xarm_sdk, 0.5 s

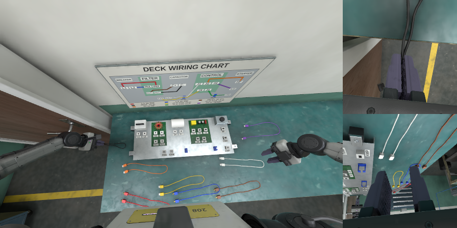R 193 -484 156, -21 45 -87, -90 -43 0, 28. L 331 432 33, -3 -36 -93, -100 9 0, 3. Base. Head -4 69. Camera 216 -4 766, 36 -2 -93, -6 -100 0
right.set_servo_cartesian([193.1, -483.8, 156.4, -179.9, 30.0, -64.6])
right.set_gripper_position(257)
left.set_servo_cartesian([331.1, 432.5, 32.9, 179.9, -21.0, -94.9])
left.set_gripper_position(27)
base.move(0.0, 0.0, 0.0)
head.move(-3.6, 68.8)

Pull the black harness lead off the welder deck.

left.set_servo_cartesian([328.2, 384.6, 31.2, 180.0, -17.4, -93.4])
left.set_gripper_position(0)
base.move(0.0, -0.1, 0.0)
